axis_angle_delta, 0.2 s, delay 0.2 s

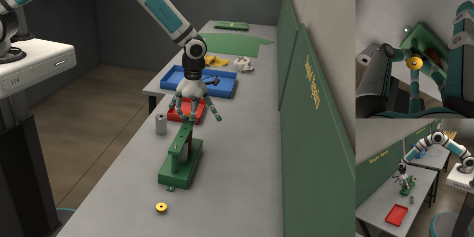R 593 281 153, 0 -1 -100, -8 -100 1, 25, tips 0 -23 145, 99 -32 141, 12 16 146, -11 15 146, -96 -31 142. Base. Camera 909 -592 676, -33 80 -50, 92 40 3

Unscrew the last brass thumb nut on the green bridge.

position: 0.0 0.0 0.0; rotation: 0.00 0.01 1.00 49.2; gripper: 1.0; thumb: 0.0 1.9 -1.1; index: 0.1 -0.1 -0.1; middle: -1.1 -1.5 -1.0; ring: 1.0 -1.4 -0.9; little: 0.3 0.1 0.2
base: 0.0 0.0 0.0
